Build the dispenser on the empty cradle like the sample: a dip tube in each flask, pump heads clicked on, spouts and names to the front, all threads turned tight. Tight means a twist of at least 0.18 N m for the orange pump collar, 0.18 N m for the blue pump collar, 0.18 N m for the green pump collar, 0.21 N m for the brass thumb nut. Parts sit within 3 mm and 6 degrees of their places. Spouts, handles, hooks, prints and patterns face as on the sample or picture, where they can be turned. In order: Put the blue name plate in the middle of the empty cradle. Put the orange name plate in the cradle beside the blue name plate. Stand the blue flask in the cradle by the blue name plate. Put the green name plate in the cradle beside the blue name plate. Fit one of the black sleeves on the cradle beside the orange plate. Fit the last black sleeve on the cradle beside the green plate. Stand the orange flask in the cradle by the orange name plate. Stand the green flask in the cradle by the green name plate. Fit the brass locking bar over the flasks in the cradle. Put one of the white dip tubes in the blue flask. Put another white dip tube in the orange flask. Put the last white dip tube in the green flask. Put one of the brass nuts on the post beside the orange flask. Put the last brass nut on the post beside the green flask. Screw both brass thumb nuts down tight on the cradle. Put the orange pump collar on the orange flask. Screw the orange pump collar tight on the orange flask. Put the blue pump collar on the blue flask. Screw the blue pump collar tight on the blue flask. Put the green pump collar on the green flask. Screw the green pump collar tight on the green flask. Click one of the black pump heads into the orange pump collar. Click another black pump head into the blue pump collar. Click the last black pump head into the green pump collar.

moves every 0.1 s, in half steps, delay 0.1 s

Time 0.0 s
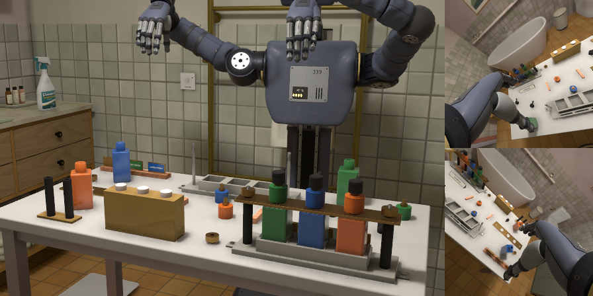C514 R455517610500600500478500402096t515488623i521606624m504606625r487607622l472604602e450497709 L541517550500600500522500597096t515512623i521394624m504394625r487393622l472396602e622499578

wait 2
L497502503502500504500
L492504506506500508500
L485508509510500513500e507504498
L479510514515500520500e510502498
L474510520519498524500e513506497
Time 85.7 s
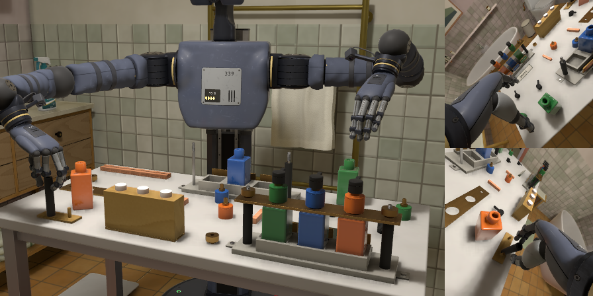C514 R400587520500600500592500460032t514524624i523570625m506570625r490540566l478540560e383539604 L582560537500600500562500579096t515512623i521394624m504394625r487393622l472396602e635533621

hold
hold
Rt501505500i500495500m501495500
hold
Rt500505500i500495500m500495500
Rt500504500i500495500m500495500
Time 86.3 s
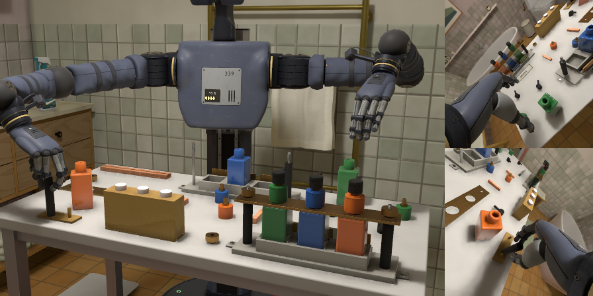C514 R400587520500600500592500460023t515528624i523566625m507566625r490540566l478540560e383539604 L582560537500600500562500579096t515512623i521394624m504394625r487393622l472396602e636533621

Rt500504500i500495500m500495500
Rt500504500i500495500m500495500
Rt500504500i500494500m500495500
Rt500499500i500496500m500495500
Rt500499500i500500499m500495500
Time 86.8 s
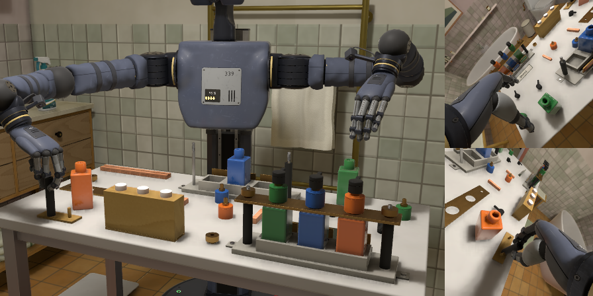C514 R400587520500600500592500460013t515532625i524560626m506559626r490540566l478540560e383539604 L582560537500600500562500579096t515512623i521394624m504394625r487393622l472396602e635533621

Rm500494499
Rt500503499i500497499m500499499
Rt501509498i499495500m500499499r500500499l501500499
Rt501510498i499494500r500500497l501500497
Rm500498499
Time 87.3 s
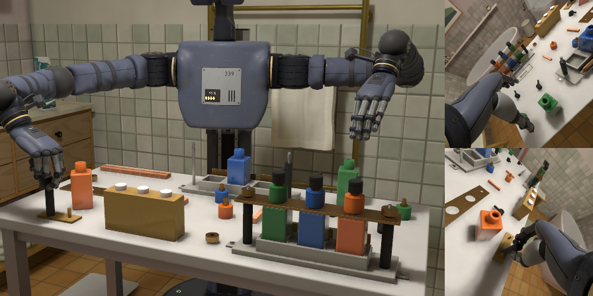C514 R400587520500600500592500460011t515531624i524559626m507556625r490540565l479539559e383539604 L582560537500600500562500579096t515512623i521394624m504394625r487393622l472396602e635533621

R500492500i499494498m499497499r500500497
R500476500t501509497i499493497m499496498r500500497l500500498
R500456500t501510497l501500498
R500438500r500500497l501501498
R505426504i499492497r500500497l500501498
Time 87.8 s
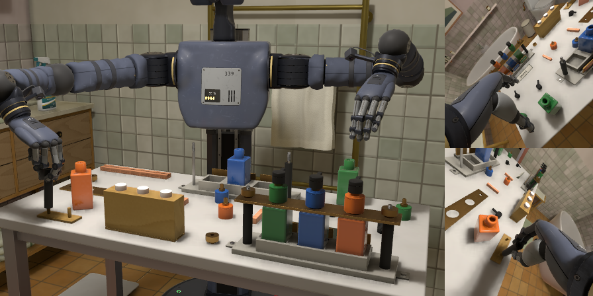C514 R400580520500600500592500460009t514533624i524559626m506555624r490540561l479540555e383537604 L582560537500600500562500579096t515512623i521394624m504394625r487393622l472396602e635533621

R514416509m500499500l500500498e497462503
R530414520r500501497l500500498e489460517
R550418533e481466526
R564432545e479474526
R575446551t503509497r499501499l500501499e479482529
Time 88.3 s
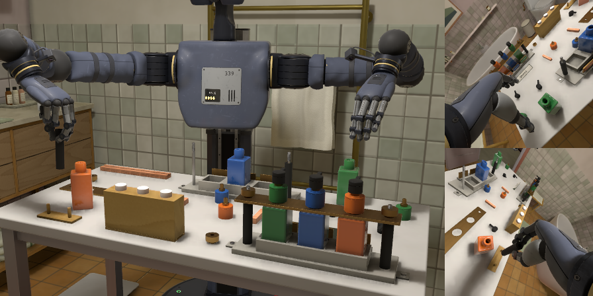C514 R409558525500600500592500460009t514533624i525558625m506555625r491541557l479540552e381528607 L582560537500600500562500579096t515512623i521394624m504394625r487393622l472396602e635533621

R582458554e480484530
R587468555
R588476556t504511497i497491497m500498499r500502499l500501499
R588482556t504513497i497490497m500497499
R587486558t504513496i497489496
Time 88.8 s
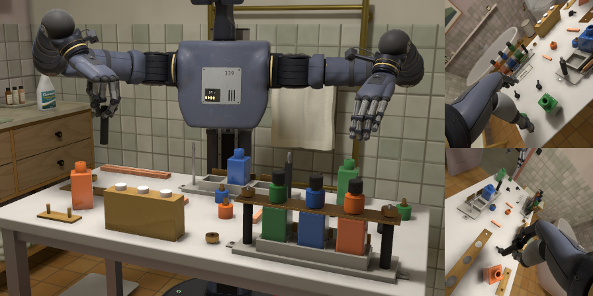C514 R432549540499600500592501460008t514533624i524559626m506554624r490542556l478542551e376524614 L582560537500600500562500579096t515512623i521394624m504394625r487393622l472396602e636533621

R590492558t503511497i498489496m500499499
R591496559t503509498i498490497e503484500
R591500559m501500500
R590502560501502498500i497490496
R588508559i498491496
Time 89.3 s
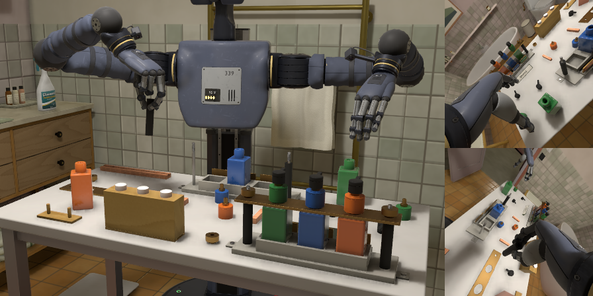C514 R456548556499600500592501460009t515533624i524559626m506554624r490543556l478542551e376521614 L582560537500600500562500579096t515512623i521394624m504394625r487393622l472396602e636533621

R588512556
R585516554i498491497
R571518545e522482476
R547520531
R523516516
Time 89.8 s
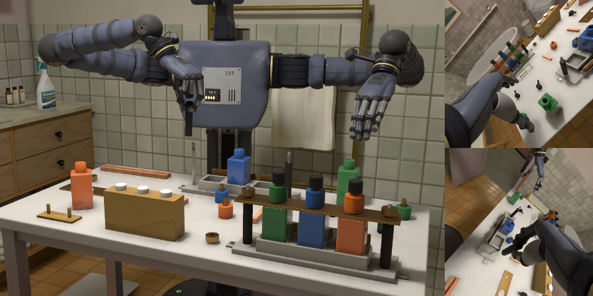C514 R478551570500600500591500460009t515533624i524559626m507554625r490543556l478542551e382517607 L582560537500600500562500579096t515512623i521394624m504394625r487393622l472396602e636533621

R506508508
Rm500501500
hold
hold
R503508500
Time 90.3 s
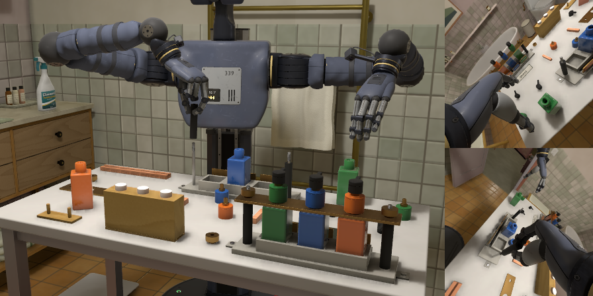C514 R480553572500600500591500459009t515533624i524559626m507555625r490543556l478542551e383516606 L582560537500600500562500579096t515512623i521394624m504394625r487393622l472396602e636533621

R502518501
R502522501
R500518500
hold
hold
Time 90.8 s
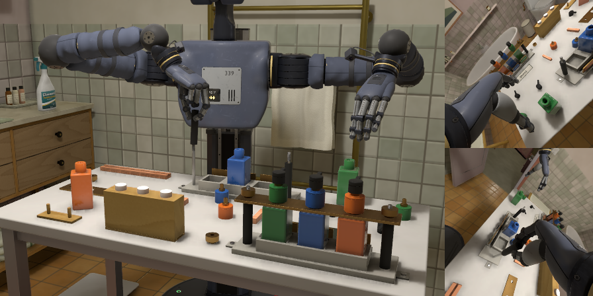C514 R480557572500600501591500459009t515533624i524559626m507555625r490543556l478542551e383518606 L582560537500600500562500579096t515512623i521394624m504394625r487393622l472396602e636533621

hold
R497514497503500497500
R494532495505500497500
R494550495505500497500
R497564497503500497500
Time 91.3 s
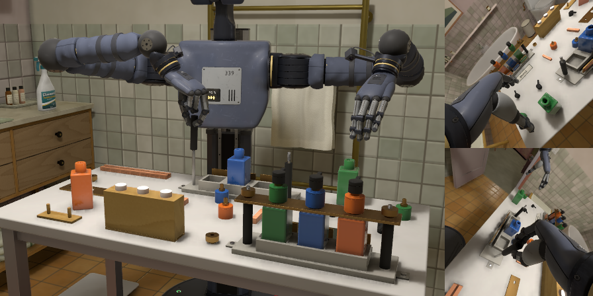C514 R480562571502600503591500459009t515533624i524559626m507555625r490543556l478542551e382521606 L582560537500600500562500579096t515512623i521394624m504394625r487393622l472396602e636533621

R500572500e494532501
R500574500e498528499
R500568500
R500558500
R500542500
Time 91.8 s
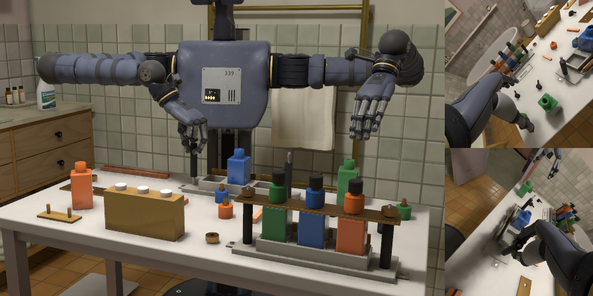C514 R480581571503600504591499460009t515533625i524559626m507555624r490543556l478542551e381530606 L582560537500600500562500579096t515512623i521394624m504394625r487393622l472396602e636533621

R502526501
hold
hold
R500502500t502511497i498490497
Rt502512496i498489496m500499500
Rt502510497i498492497
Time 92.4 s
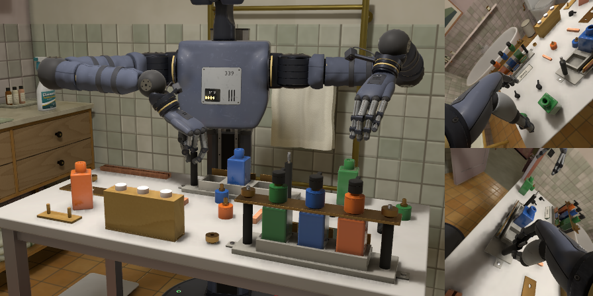C514 R480585571503600504591499460009t515533624i524559626m507555624r490543556l478542551e381533606 L582560537500600500562500579096t515512623i521394624m504394625r487393622l472396602e636533621

Rt501503499i499497499m500500501
Rt500499500i500501500m500501500
Rt501498500i500502500m500503500
Rt501497500i500504500m500505500
R500500500t501496500i500504500m500506500
Rt500489500i500512500m500515501r500498504l501498502
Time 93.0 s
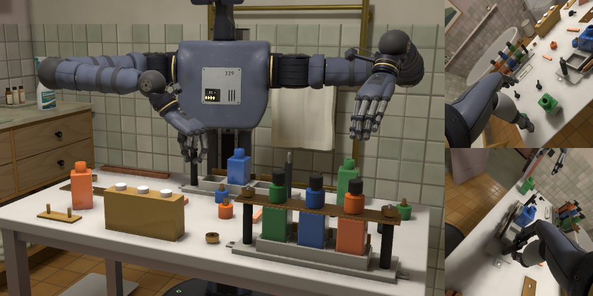C514 R480586571503600504591499460014t515530624i524561626m506557624r490543556l478542551e381533606 L582560537500600500562500579096t515512623i521394624m504394625r487393622l472396602e636533621

Rt500491500m500514501r500499503l501497504
Rr500498507l500499504
Rt500498500m500504500r500500504l500499503
Rr500499503
Rr500500502l500500502
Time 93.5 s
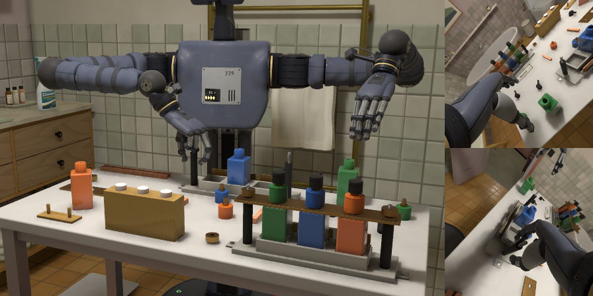C514 R480586571503600504591499460037t515521624i524573626m506573626r490541562l478540555e381533606 L582560537500600500562500579096t515512623i521394624m504394625r487393622l472396602e636533621

Rr500500502l500500502
Rr500500502
R500496500r500500502l500500502
R500484500
R500468500r500499501
R499448502r500499501l501500501
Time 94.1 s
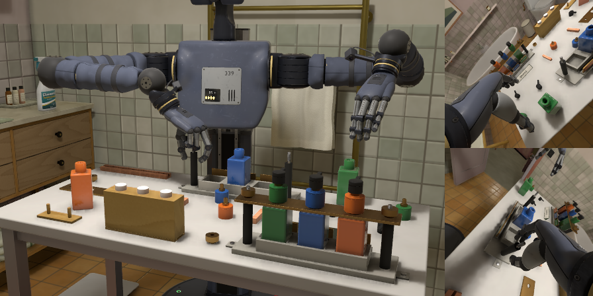C514 R480583571503600504591499460037t515520624i524573626m507573625r490541565l478540558e381532606 L582560537500600500562500579096t515512623i521394624m504394625r487393622l472396602e636533621

R496430499
R482422490e491462514
R465424482
R445440473500502500500
R428458465
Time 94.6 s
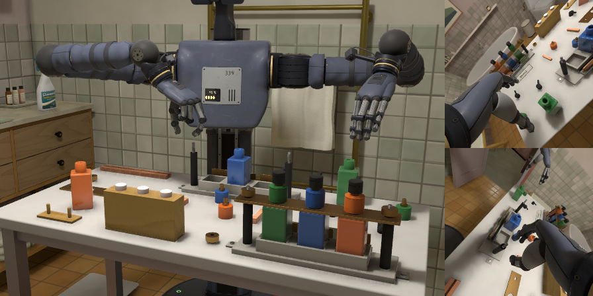C514 R474564568503600503591499459037t515520624i524573626m507573625r490540566l479540559e380525608 L582560537500600500562500579096t515512623i521394624m504394625r487393622l472396602e636533621

R416476457499502502500
R410492452
R407506453499500502500
R407514453499502502500e484512526
R409520454497502503500e488508521
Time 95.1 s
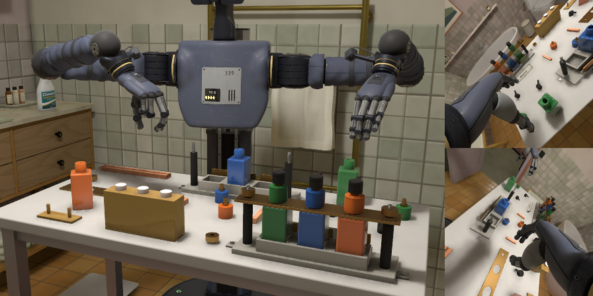C514 R451561556502600502591499458037t515520624i524573626m507573625r490540566l479540559e373527618 L582560537500600500562500579096t515512623i521394624m504394625r487393622l472396602e636533621

R411524454e491514514
R411528454499502502500e493516512
R413532455499502502500e497516503
R414534456e500512500
R422534460497502503500
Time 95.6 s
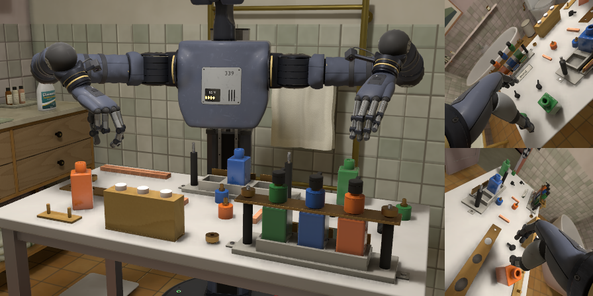C514 R426569543501600501590499457037t515520624i524573626m507573625r490540566l479540559e371531621 L582560537500600500562500579096t515512623i521394624m504394625r487393622l472396602e636533621

R442526470
R464518481
R484508492
hold
R500498500
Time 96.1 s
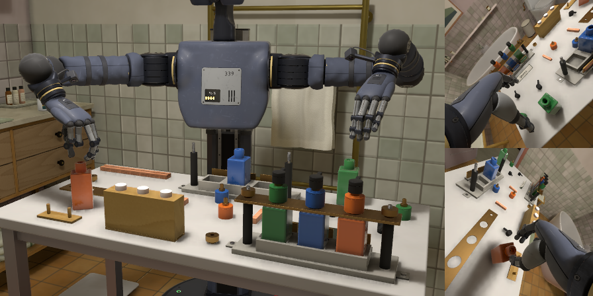C514 R415574537500600500590500456037t515520624i524573626m507573625r490540566l479540559e371533620 L582560537500600500562500579096t515512623i521394624m504394625r487393622l472396602e635533621

hold
R500502500
R500510500
R497518500
R497524500
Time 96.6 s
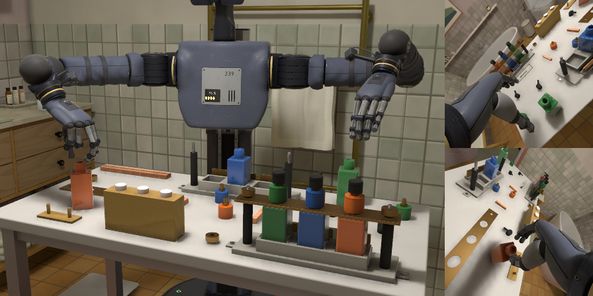C514 R414575537500600500590500456037t515520624i524573626m507573625r490540566l479540559e371534620 L582560537500600500562500579096t515512623i521394624m504394625r487393622l472396602e635533621

R498526499
R500522500
R500516500
hold
R500502500
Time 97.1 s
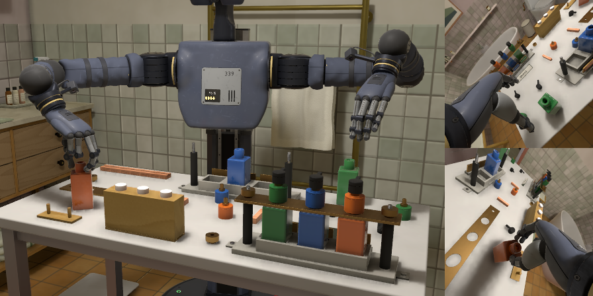C514 R414581537500600500590500456037t515520624i524573626m507573625r490540566l479540559e371536621 L582560537500600500562500579096t515512623i521394624m504394625r487393622l472396602e635533621

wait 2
Rt500505500i500493500m500495500
hold
Rt500505500i500493500m500495500
Rt500505500i500493500m500495500
Rt500504500i500493500m500495500
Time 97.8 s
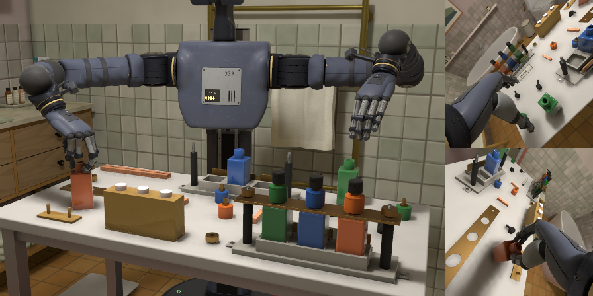C514 R414581537500600500590500456026t515525624i524566626m506568625r490540566l479540559e371536621 L582560537500600500562500579096t515512623i521394624m504394625r487393622l472396602e635533621

Rt500502500i500493500m500495500
Rt500499500i500498499m500495500
Rm500495500
Rm500495500
Rm500497500
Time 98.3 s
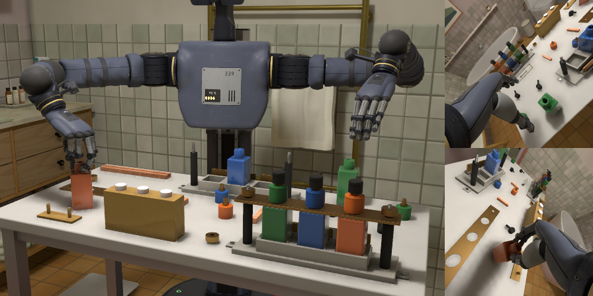C514 R414581537500600500590500456021t515525625i524562626m507560626r490540566l479540559e371536621 L582560537500600500562500579096t515512623i521394624m504394625r487393622l472396602e635533621

Rt501511498i499495499m500497498r500500499
Rt502518496i498492498m499495497r500500497l500500498
Rt502524493i498489496m499492495
Rt502522493r500500497l501500497
R502494501t501515496i499491497m500493497r500500497
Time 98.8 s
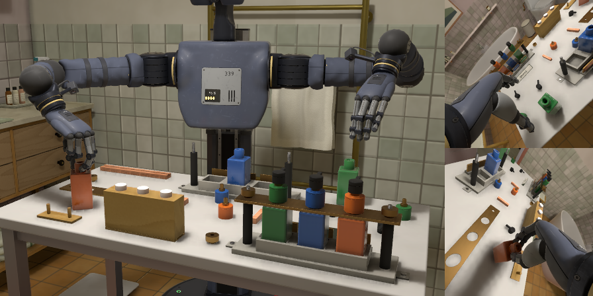C514 R414581537500600500590500456017t515528624i524561625m506559625r490540564l479540557e371536621 L582560537500600500562500579096t515512623i521394624m504394625r487393622l472396602e635533621

R502484501r500500497l501501498
R514472501498504499500t501516495r500500497l500500498
R537464505498508499500t502518495i498490497m500491497r500500497l500500498
R561454508500510500500t502516496m500492497l500500498
R579446510500512500500t502518495m499491496r500501497l500501498e507468488
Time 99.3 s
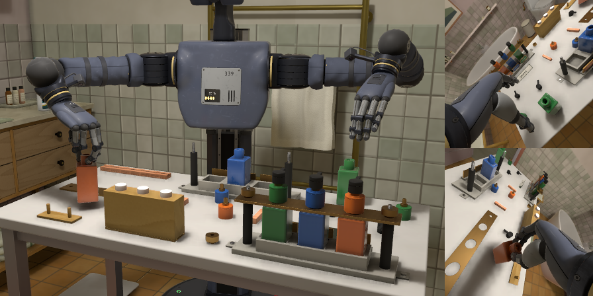C514 R419575538500600500588500453017t514528624i525561625m507560625r491540559l479540554e371535621 L582560537500600500562500579096t515512623i521394624m504394625r487393622l472396602e635533621

R588442512500514500500t502520494i497489496m499490495l500501498
R592442513500516500500t503521493l500501498
R592444513500516500500r499501499
R592446513500516500500l500501499
R594448512500516500500
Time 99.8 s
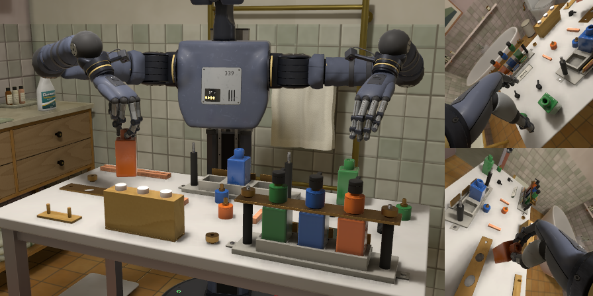C514 R444560541499600500581500441017t515528624i524561625m506559625r490541557l478541551e374526616 L582560537500600500562500579096t515512623i521394624m504394625r487393622l472396602e636533621

R595450513500516497500r500502499e536454462
R597454514500518497500
R597456514500518500500
R600458514500516500500
R601462512500516500500e564446459
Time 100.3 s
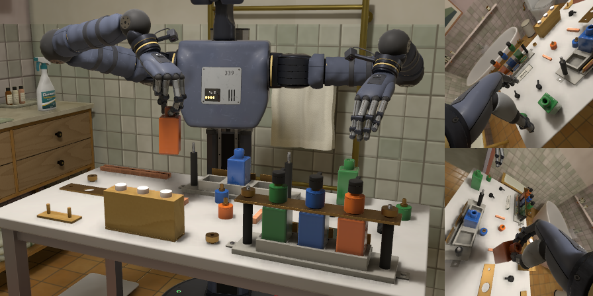C514 R470547544500600500571500429017t515528624i524561625m506559625r490543556l478542551e385515605 L582560537500600500562500579096t515512623i521394624m504394625r487393622l472396602e636533621

R602468514500518500500
R602472514498518499500
R604480515500518497500
R605490513501518498500
R602504514500518500500e596464470
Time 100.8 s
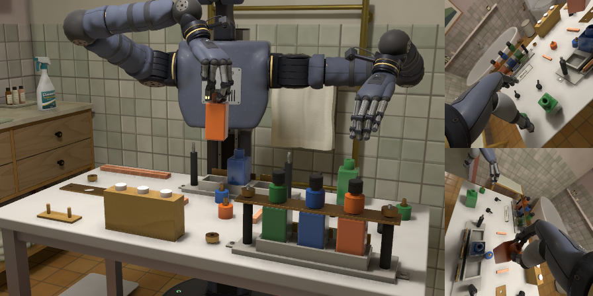C514 R498540548500600500558500419017t515528624i524561625m506559625r490543556l478542551e405502594 L582560537500600500562500579096t515512623i521394624m504394625r487393622l472396602e636533621

R600524514500518500500e595472475
R588544512498516499500e587490475
R572566510498512499500e574510475
R552582506498510499500e557522477
R533592504e539532478
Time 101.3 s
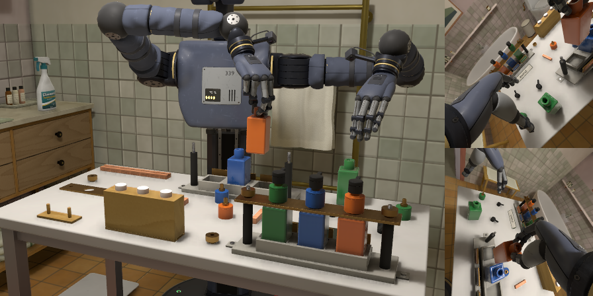C514 R522552551500600500546500411017t515528624i524561625m506559625r490543556l478542551e429497586 L582560537500600500562500579096t515512623i521394624m504394625r487393622l472396602e636533621

R517582504501502498500e524534481
R506558502
R502532501t501521494
R499512502
hold
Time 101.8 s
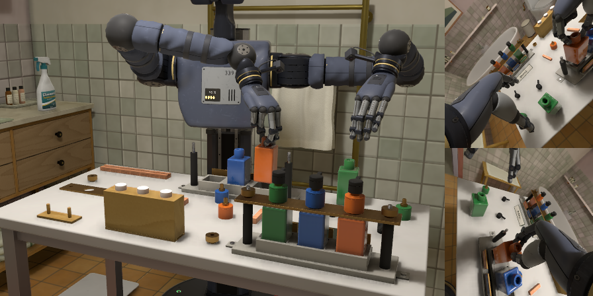C514 R526569551500600500544500410017t514528624i524561625m506559625r490543556l478542551e435505582 L582560537500600500562500579096t515512623i521394624m504394625r487393622l472396602e636533621

hold
hold
R500498500
R500498500499502502500
R498504499500506500500
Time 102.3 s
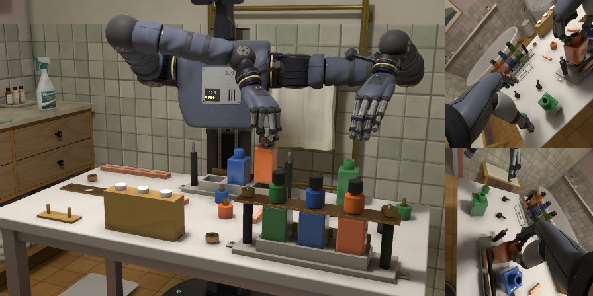C514 R526569551500600500544500410017t514527624i524561625m506559625r490543556l478542551e435505582 L582560537500600500562500579096t515512623i521394624m504394625r487393622l472396602e636533621

R497508497500508497500
R497514497500506497500
R497516500500504500500
R499524502
R500530500
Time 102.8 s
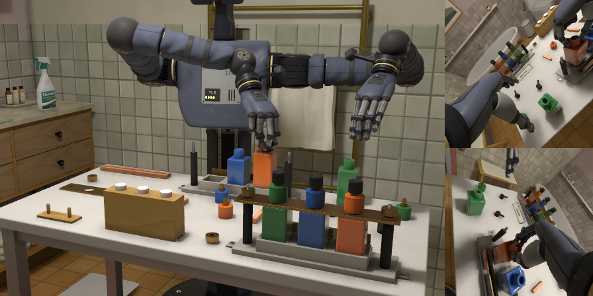C514 R525572551501600500539499408017t514527624i524561625m506559625r490543556l478542551e436506581 L582560537500600500562500579096t515512623i521394624m504394625r487393622l472396602e636533621

R500526500
R500518500
R499510502
hold
hold
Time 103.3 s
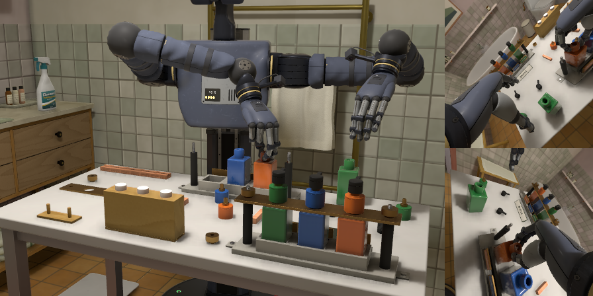C514 R525578551501600500539499408017t514527624i524561625m506559625r490543556l478542551e436510580 L582560537500600500562500579096t515512623i521394624m504394625r487393622l472396602e636533621

Rt503521494
Li501500500r500508501l500502501
Li502500500m501500500r500538496l502520507
Lm502500500r502563471l505552498
Li502500500m502500500r502555450l507563471
Lr502529451l505543452
